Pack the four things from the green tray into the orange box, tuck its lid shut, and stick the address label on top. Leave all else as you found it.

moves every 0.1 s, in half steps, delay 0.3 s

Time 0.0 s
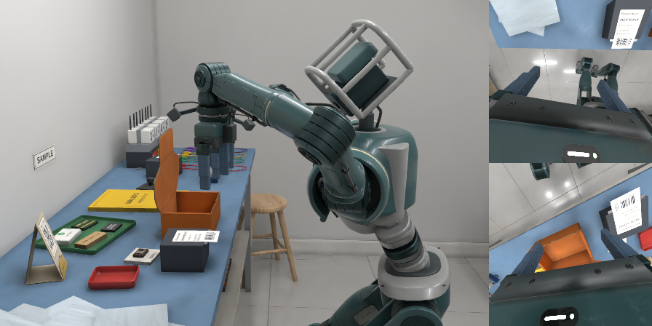C514 R486598615501600500472500404110e527554677 L485578525499600501528500596110e534544473

hold
L498500500500498500500
L494504497502492496500
L487512491503480490500
L477520486504466484500
L468528479506452477500e485492511
L461536470505440473500e483488516
L454542458503428472500e478490518
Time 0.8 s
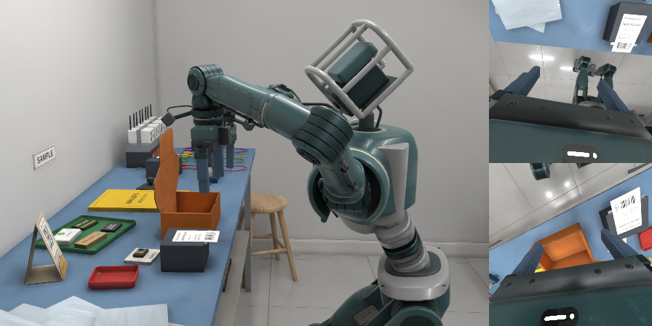C514 R486598615501600500472500404110e527554677 L483580524505600502517497598110e533544473

L448550443497418470500e472494519
L447556427491408469500e468494521
L447558411485400471500e466494523
L452556396478396476500e466498523
L457548384472396479500e464500526
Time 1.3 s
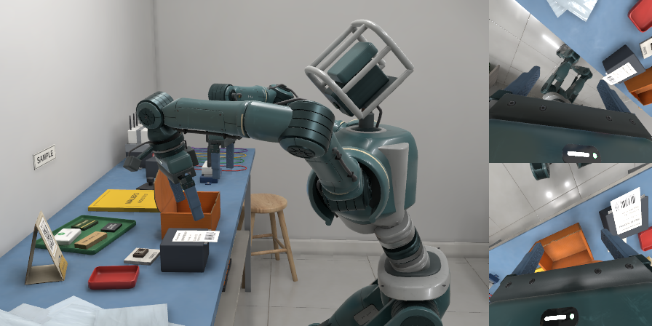C514 R486598615501600500472500404110e527554677 L470591512526595516451499587110e527542478

L464538371466398483500e462502528
L471524366459404490500e464502528
L479508367455410496500e468502525
L484492375456420500500e470504525
L487480389456432504500e472506523
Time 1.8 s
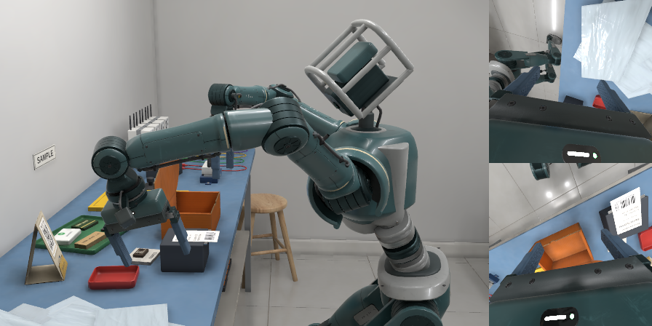C514 R486599615501600500472500404110e527554677 L459605481528594521404527505110e517542485

L487472403458442506500e474508523
L489466423465454507500e478506518
L490466443471466509500e485502515
L492474461476476506500e489502511
L496484476484486504500e493502507
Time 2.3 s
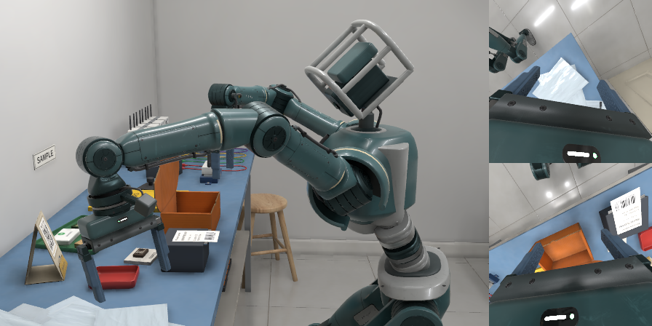C514 R486598615501600500472500404110e527554677 L455601450519598499426514434110e508544491

L497492488494494503500e496500504
L500498498
L500500500500500500500
hold
hold
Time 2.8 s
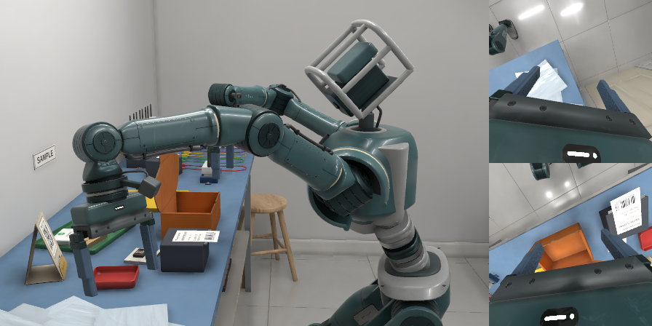C514 R486598615501600500472500404110e527554677 L454596442516598487438500422110e505545494

B500500497
B502501489
B503502479
B505503469
B506504460
B507505452
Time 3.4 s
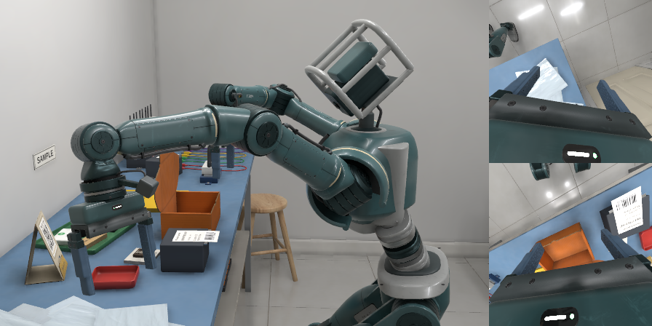C514 R486598616501600500471500404110e528554678 L452596444516598487436500423110e504545495

B508506445
B510506438
B511506433
B511507427
B511507423
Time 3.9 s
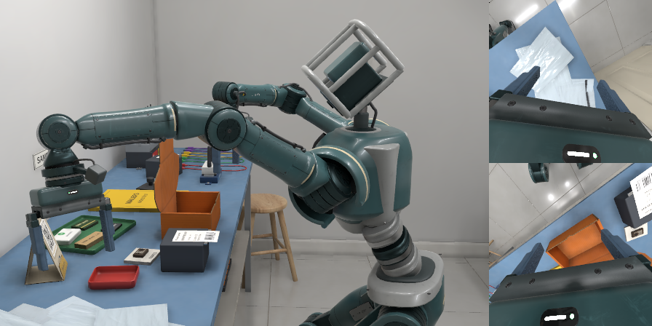C514 R488598631501600500455500410110e540554685 L426596466514598485425500434110e486545508

B512507423
B512508421
B512508422
B512507423
B512507426
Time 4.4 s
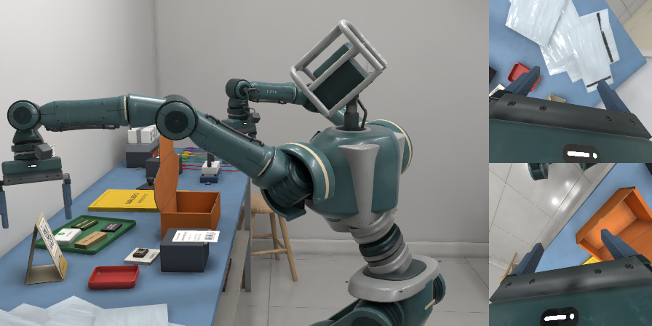C514 R498598655501600500432500426110e562554692 L392596514509598481409500458110e461545538

B511506430
B510506435
B508506441
B507505448
B507504456
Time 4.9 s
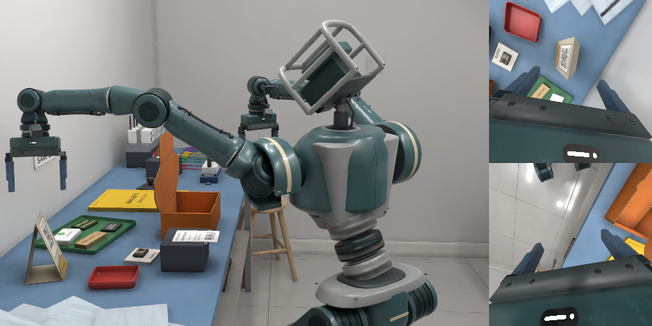C514 R514599676501600500414500449110e586554693 L372596572503598479401500486110e445545574

B506503465
B504503475
B502502485
B501501494
hold
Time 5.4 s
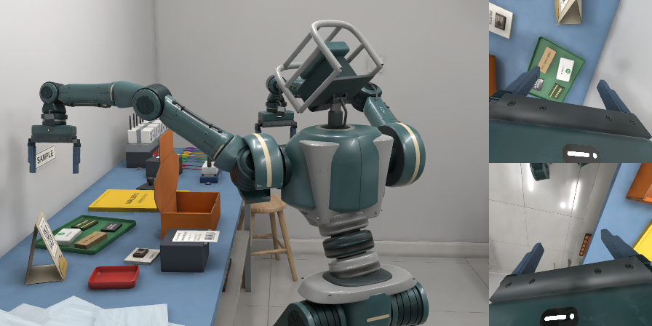C514 R527599687500600499406500466110e602554690 L369596611499598479400500505110e441545599

hold
L500512500500500500497
L502528500500500500488
L502552500
L502572498500500500489
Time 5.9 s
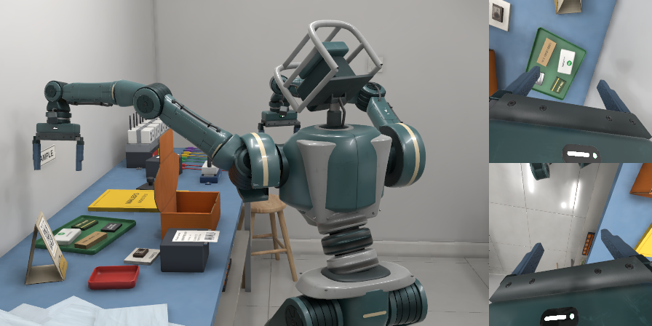C514 R529598688501600500405500469110e604554689 L368596616499598479400500507110e440545603

L504588498
L504592500500500500490
L504590500
L504580500500500500497
L502556500e493516509
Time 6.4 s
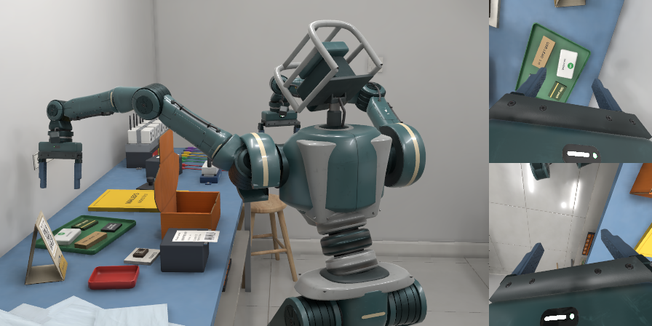C514 R529598688501600500405500469110e604554689 L369612616499598479400500507088e440545602

L500534500e497512508
L500516500
hold
hold
hold
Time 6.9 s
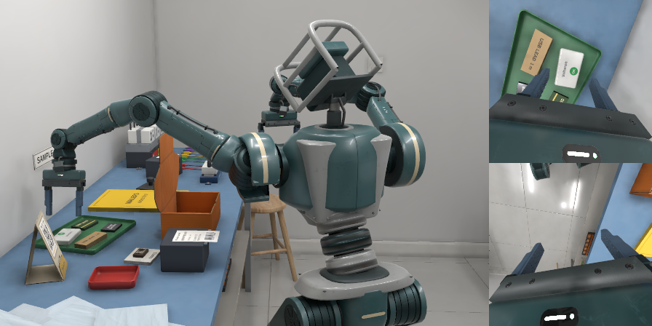C514 R529598688501600500405500469110e604554689 L370630616499598479400500507076e437550604

hold
hold
L500510500
L502524498
L504542496500498500500
L504552496
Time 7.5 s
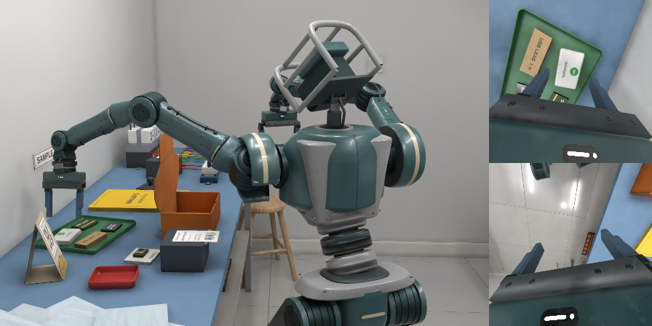C514 R529598688501600500405500469110e604554689 L370631616499598479400500507076e437551604

L502550498
L500540500
L500530500
L500524500
L500512500
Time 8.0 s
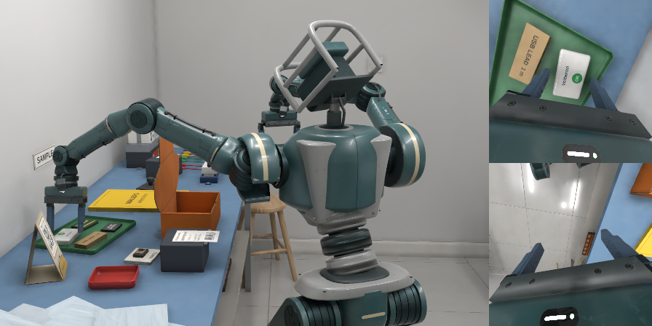C514 R529598688501600500405500469110e604554689 L371642615499598479400500506076e435555604

hold
L500500500500500500478
hold
hold
hold
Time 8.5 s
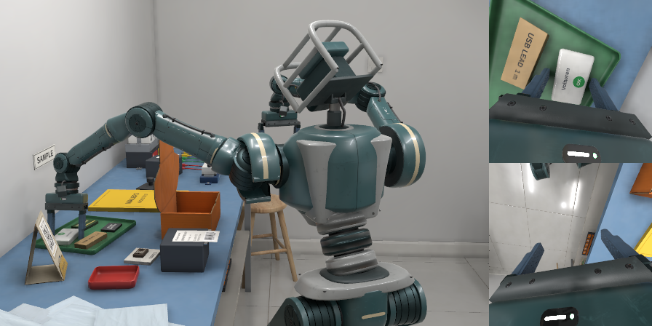C514 R529598688501600500405500469110e604554689 L371646615499598479400500506076e434558605

hold
hold
L500484500500500500495
L500464500
L508436501500502500500e518458496
L516412500500506500500
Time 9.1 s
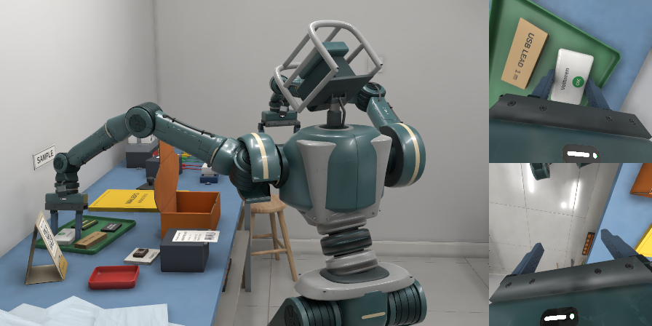C514 R529599688501600500405500469110e604554689 L371646615499598479400500506057e434558605

L534402501500510500500e535426467
L548402501500516500500e537424444
L554404501500518500500e538432432
L557406503500518498500e535446426
L558408502498520498500e531460425
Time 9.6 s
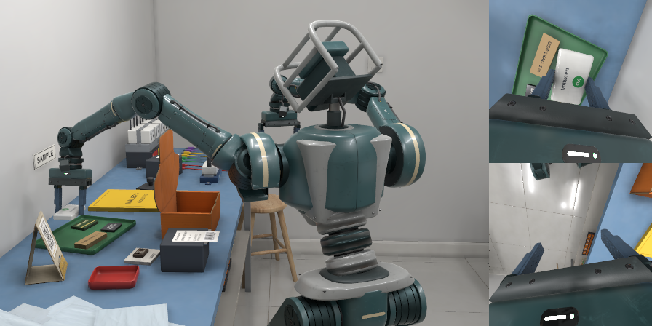C514 R529599688501600500405500469110e604554689 L376626616497598480401500513057e440544601

L557408503498520498500e527472427
L559406504500518498500e523482429
L559406504500518498500e516492434
L559406504500520498500e510502441
L557408507498520498500e506506453
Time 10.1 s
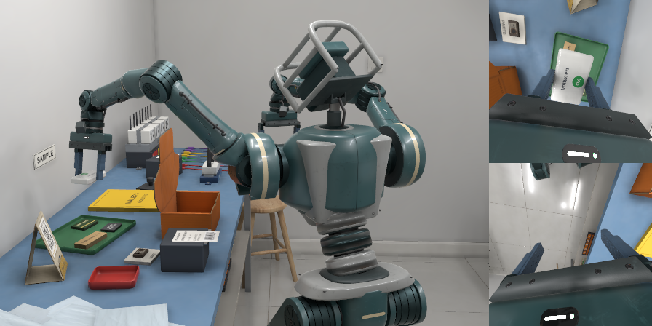C514 R529598688501600500405500469110e604554689 L391599617493598480405500531057e449530580

L557410507498520498500e505504467
L561410508500520500500e512496479
L568418516500524500500
L577428527500530498500
L584448538500534498500e513488505
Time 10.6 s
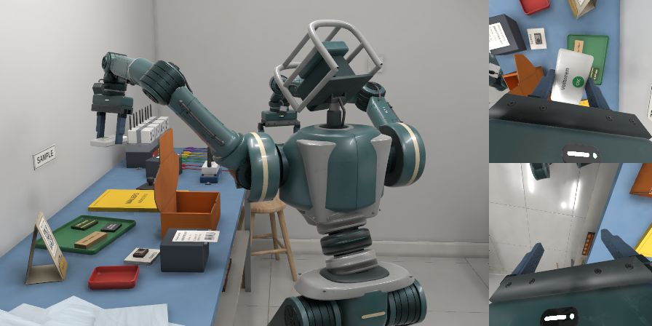C514 R529598688501600500405500469110e604554689 L407574618490598482413500549057e453530566

L589468546500536498500e505494508
L587486552500536498500e507490515
L588498558500538498500e498496522
L588502558500538498500e497494528
L586504558500538498500e497494534
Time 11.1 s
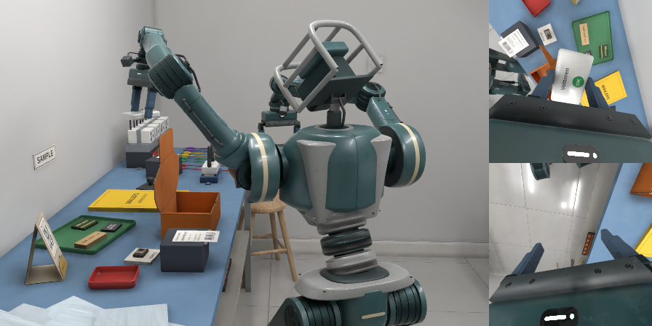C514 R529598688501600500405500469110e604554689 L430558627484598486431500573057e458526565

L586506558500538498500e498494540
L584514556500538498500e492500543
L569542548500536498500e480510538
L550572535502532498500
L524594520502526498500
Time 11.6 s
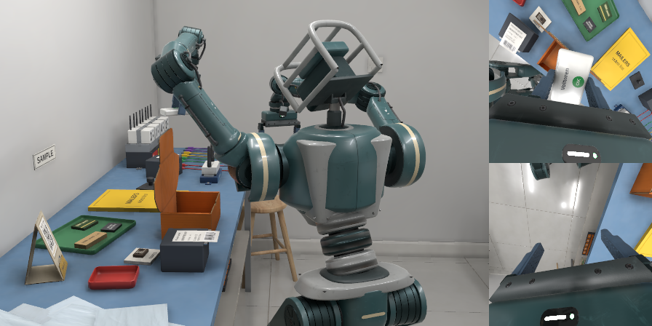C514 R529598688501600500405500469110e604554689 L454559642480598491462500593057e458524574

L507608507500520498500
L496610502500518498500
L494610501500516498500
L494610501500516498500
L496610500500516500500
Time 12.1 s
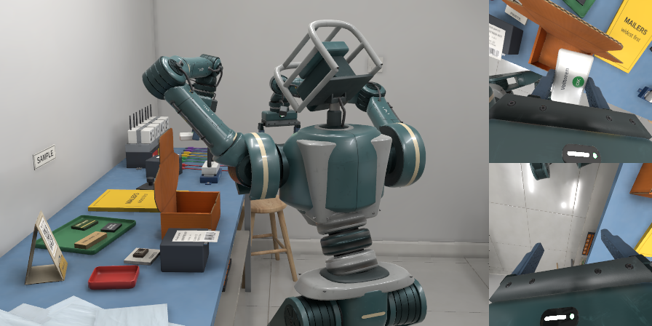C514 R529598688501600500405500469110e604554689 L462581649479598497487500599057e452528580

L496604498502516500500
L496594498502514500500
L498570500500510500500
L500542500500508500500
L500518500
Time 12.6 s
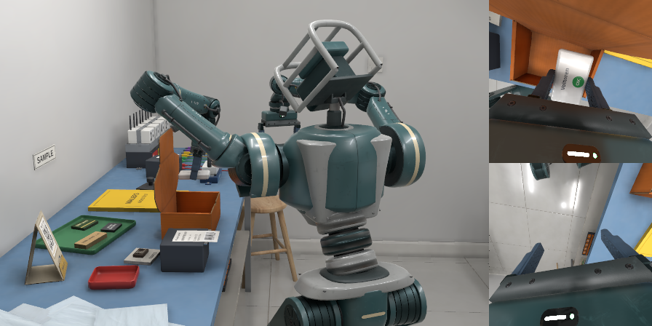C514 R529598688501600500405500469110e604554689 L461611649479598501503500600057e443537583

hold
hold
hold
hold
hold
hold
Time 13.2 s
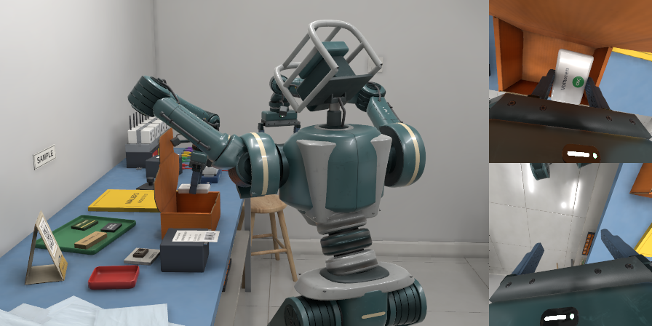C514 R529598688501600500405500469110e604554689 L461620649479598502507500600057e441540586

hold
L500510500
L500526500
L500552500
L500572498
L500578498
L500576500
L500560500
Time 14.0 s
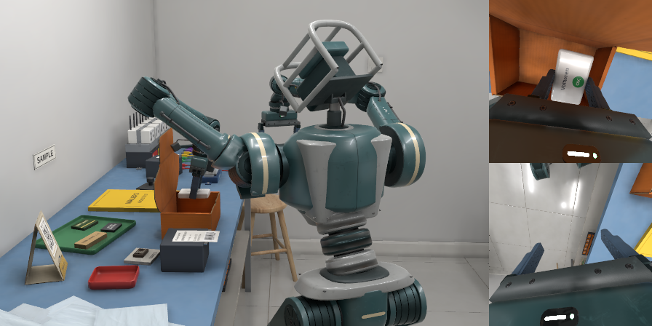C514 R529598688501600500405500469110e604554689 L461626650479598502507500600057e440541589

L500540500
L500526498
L500520500500500500511
L502512500
hold
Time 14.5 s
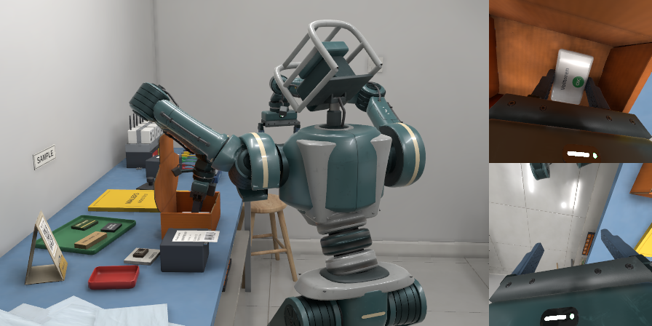C514 R529598688501600500405500469110e604554689 L460644650479598502507500600057e439545599

hold
hold
hold
L498490500e497504490
L498470500
L498438500
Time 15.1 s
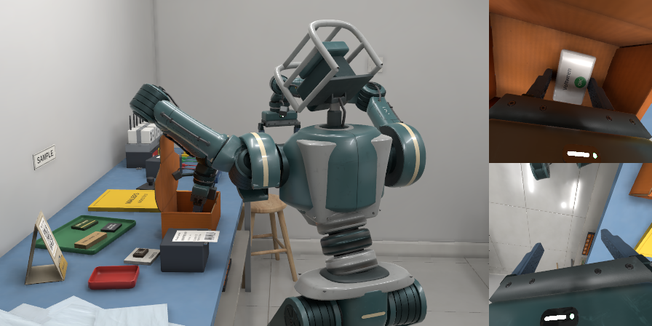C514 R529598688501600500405500469110e604554689 L461646649479598502507499600068e439546600

L500412502
L500396502
L500392500500498500500
L502390500500494500500
L504390502498490500497
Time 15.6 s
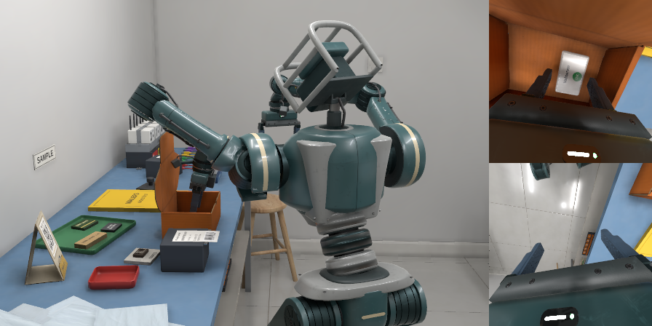C514 R529598688501600500405500469110e604554689 L460633650479598502507500600068e439543592

L504392502498488500500
L504394500500484500496
L506392499500484500500
L506392499498484502500
L502394498500482502500
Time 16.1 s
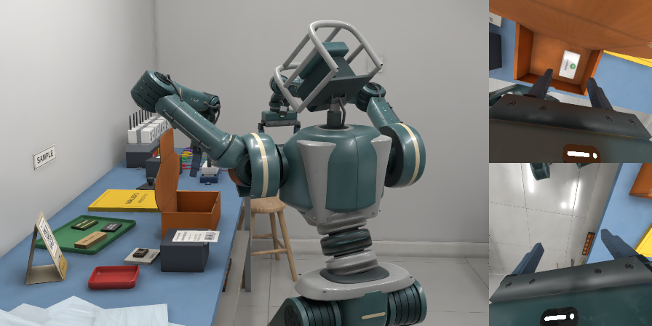C514 R529598688501600500405500469110e604554689 L461603649479598500501500600065e444536582

L491398493500480500497
L465418473500474500500
L438442456500468500500
L418470444500466500500
L412492438498468502500
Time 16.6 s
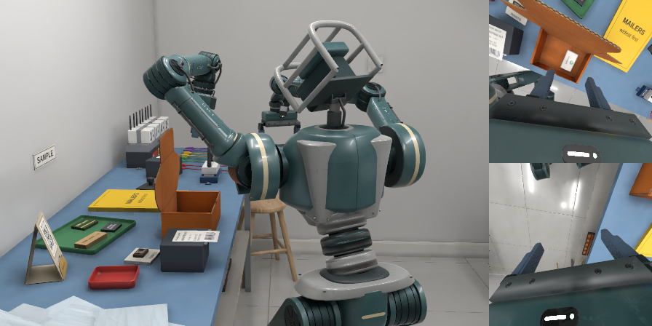C514 R529598688501600500405500469110e604554689 L461573648480598497484500599060e453527578

L407500435498468502500e485526449
L408502437500468502500e501512450
L408504437500468502500e506510455
L410510438498468502500e509508465
L412528442498468502500e505510471
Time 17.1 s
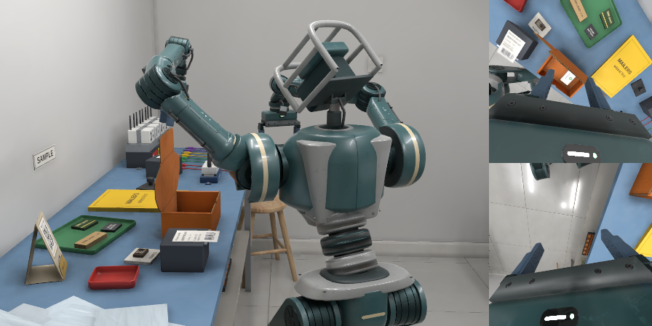C514 R529598688501600500405500469110e604554689 L441565633482598491455500589060e450533566

L417548450500468502500e496516476
L428572465500472502500e494512484
L439590476498474502500e489514493
L450598483498478502500e480526496
L457600488500480502500e474532498
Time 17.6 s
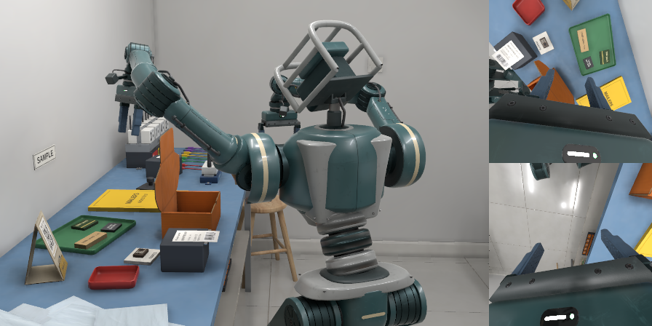C514 R529598688500600500405500469110e604554689 L417571617486598486430500572060e450536557

L459600492500480502500
L461600492500480500500
L461600492500480500500
L459600490500480500500
L461594492500482502500
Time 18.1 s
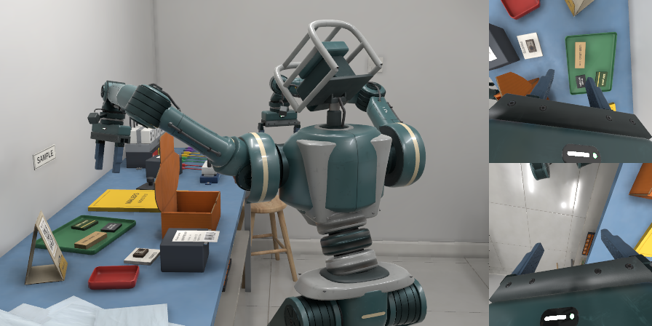C514 R529598688500600500405500469110e604554689 L403598613489598483416500555060e445543556

L465586493500484502500
L473564495500488502500
L484540496500492500500
L494518499
hold
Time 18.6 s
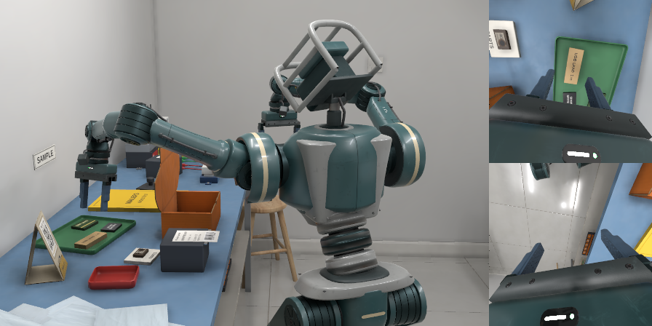C514 R529598688501600500405500469110e604554689 L393625610492598481408500538060e437554559

hold
hold
L500510500
L500522502
L500542502
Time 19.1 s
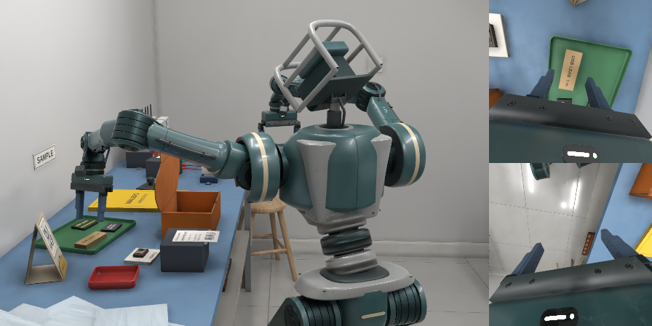C514 R529598688501600500405500469110e604554689 L391630610493598480406500535060e435557560

L498554502
L498552502500502500500
L500540500
L500530500
L500524500
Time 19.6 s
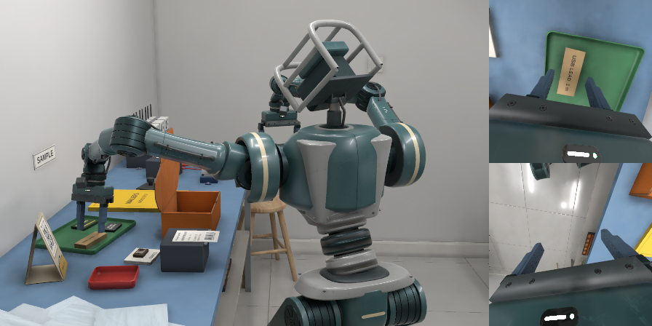C514 R529598688501600500405500469110e604554689 L390640610493598480406501535060e433561561

hold
L500504500
L500500500500500500477
hold
hold
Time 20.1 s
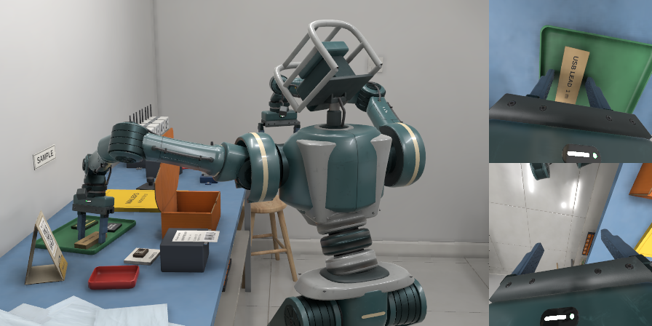C514 R529598688501600500405500469110e604554689 L390646610493598480407500536060e432564562

hold
hold
L500500502500500500496
hold
L500500500
hold
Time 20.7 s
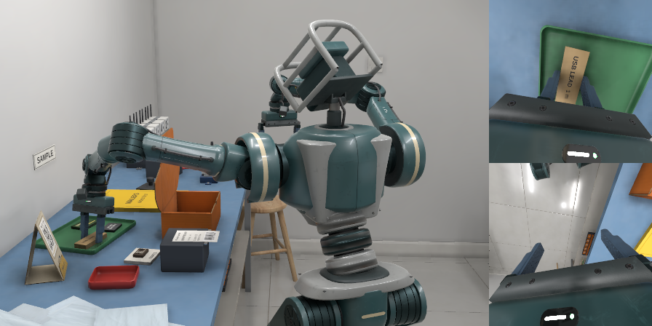C514 R529598688501600500405500469110e604554689 L390646610493598480407500536039e432564562

hold
L500484500500500500505
L502466500
L506438495
L513418487500502500500
L525410471500504500500
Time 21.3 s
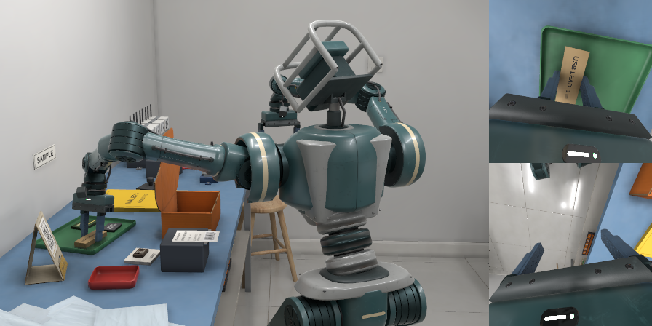C514 R529598688501600500405500469110e604554689 L390644611493598480407500536039e432564562

L536410458500506500500
L543414450500508500500
L545416449500508498500
L545416449500508498500
L543416450500508498500e559478446
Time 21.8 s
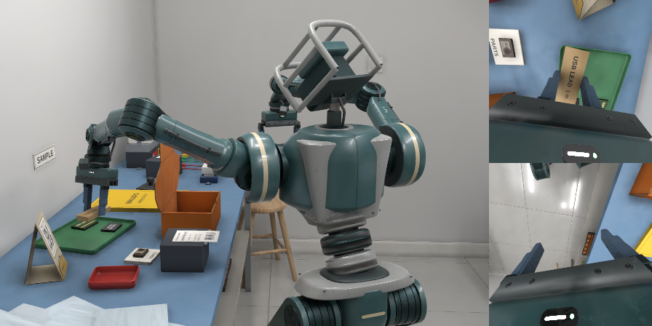C514 R529598688501600500405500469110e604554689 L397622604491598481408499540038e441549555

L543416450498508498500e549500443
L546418451498508498500e541516442
L546418451500508500500e543510450
L548418453500510500500e548502459
L563426462498516498500e540516458
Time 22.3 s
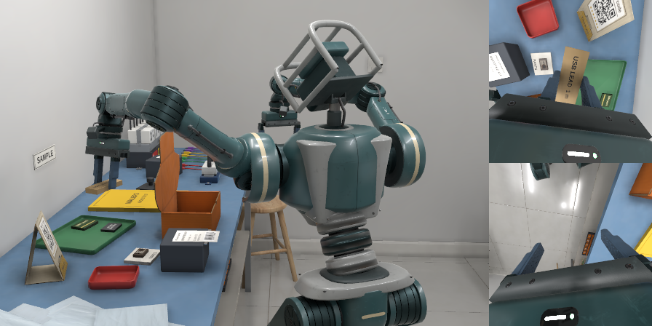C514 R529598688501600500405500469110e604554689 L409598589490598482412500547038e457541540

L576442471498524498500e538522458
L587462484500530500500e539522462
L596478497500534498500e519538464
L595492505500538498500e509540471
L590502512500538498500
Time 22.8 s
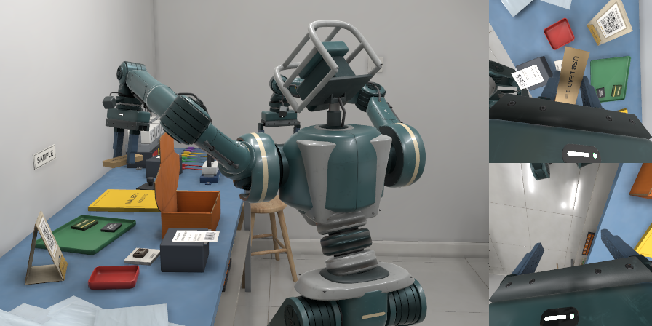C514 R529598688501600500405500469110e604554689 L426579578487598484421500561038e470545527

L584512522500538498500
L574524537500538498500e478518502
L554542557500536498500
L535558571500534498500
L520566582500532498500
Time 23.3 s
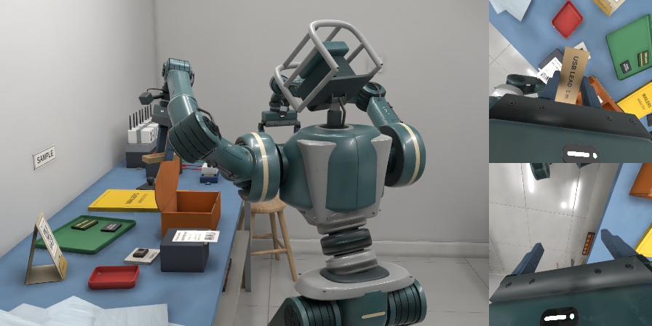C514 R529598688501600500405500469110e604554689 L451579581482598489447500584038e474553519

L508568586502530498500
L502570586502528498500
L502572588502528500500e427488581
L504572588502530500500e430492591
L506570588502528500500e431500597
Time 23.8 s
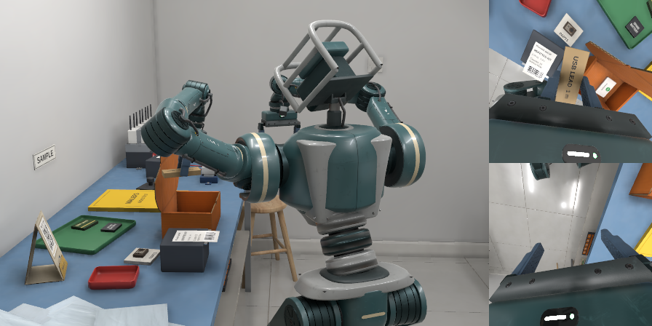C514 R529598688501600500405500469110e604554689 L458595601480598494474501597038e459552529

L504568584502528500500e441500598
L503564578502526498500
L504548560502518498500e469508571
L504530538502510498500
L502514520504506500500
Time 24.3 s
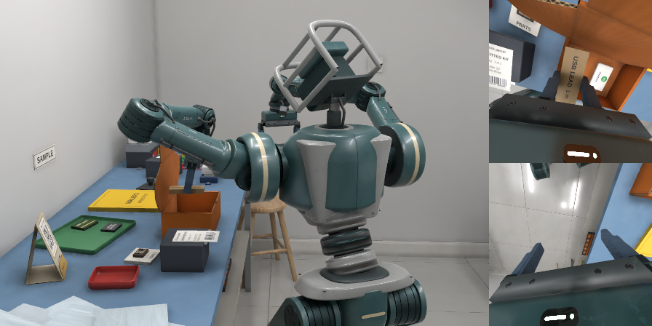C514 R529598688501600500405500469110e604554689 L459614624479598499500501600038e441550554

hold
hold
hold
L500514500
L500528500
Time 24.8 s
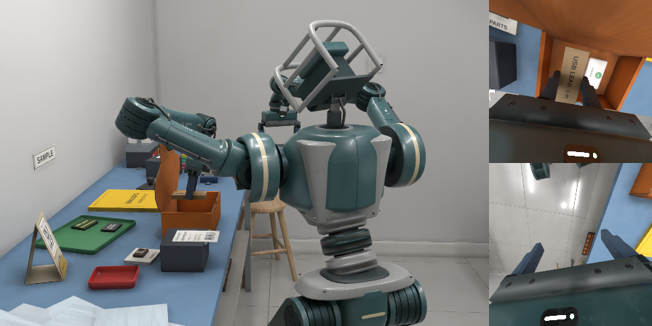C514 R529598688501600500405500469110e604554689 L459619631479598502507500600038e437550565

L500550500
L500570500
L500580500
L500578500
L502560500
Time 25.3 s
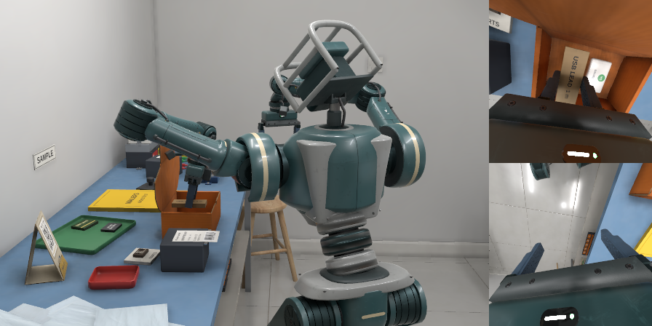C514 R529598688501600500405500469110e604554689 L459628631479598502507500600038e435552567

L502542500
L500526500
L500520498500500498512
hold
L500504500
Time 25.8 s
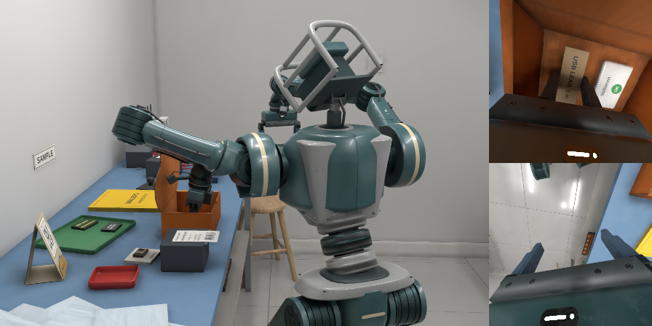C514 R529598688501600500405500469110e604554689 L459645631479598502507500600038e432557576

L500504502
hold
hold
L498488500
L498470502
L498438502
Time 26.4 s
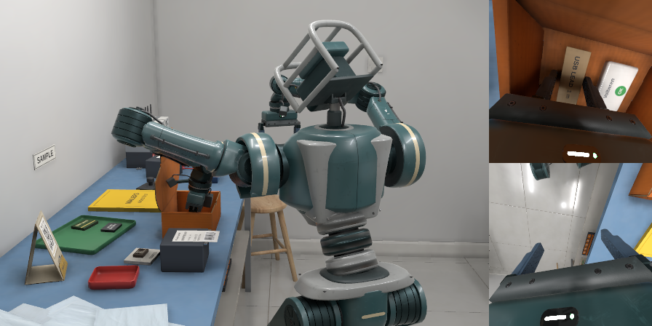C514 R529598688501600500405500469110e604554689 L459646631480598502507499600050e431558576

L500412500500500502500
L500400498
L500394500498500500507
L502394502
L504392502500502500511
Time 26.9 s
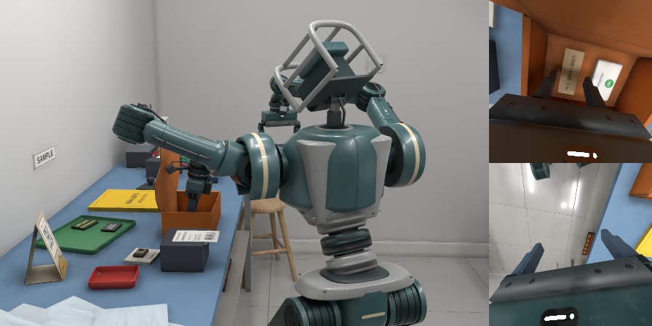C514 R529598688501600500405500469110e604554689 L459634631479598502507499600050e434554570

L504392500500504500500
L504394502500504498510
L506392501
L506392501498504500510
L502392502498504500500
